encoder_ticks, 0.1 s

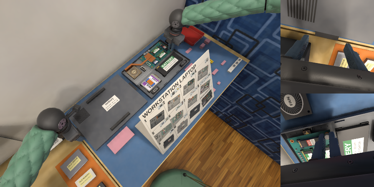R joints 92 67 -121 90 91 -60 113, 741 -595 45, 0 0 -100, -100 0 0, 10. L joints 60 38 -77 104 65 -89 -27, 730 115 67, 0 0 -100, -100 0 0, 80. Torso joints 807. Base. Camera 401 -6 793, 31 -29 -90, -71 -70 -2
3092,2808,676,3070,3079,1361,3330,10,2731,2481,1176,3230,2793,1031,1742,80,807,0,0,2048

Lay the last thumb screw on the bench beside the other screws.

3104,2817,681,3081,3079,1345,3330,0,2735,2482,1180,3235,2798,1023,1744,80,798,0,0,2048
